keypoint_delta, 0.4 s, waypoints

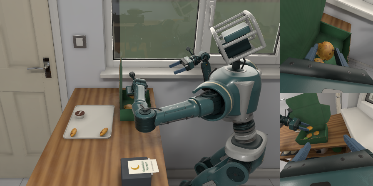R 220 563 1580, -92 38 -13, -14 0 99, 110. L -27 653 1384, -15 63 77, 98 0 19, 53. Base. Camera 765, 1 42 91, 100 -1 0

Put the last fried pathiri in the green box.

R500500500500500500500500500 L490524589493500499502500500 B500500500
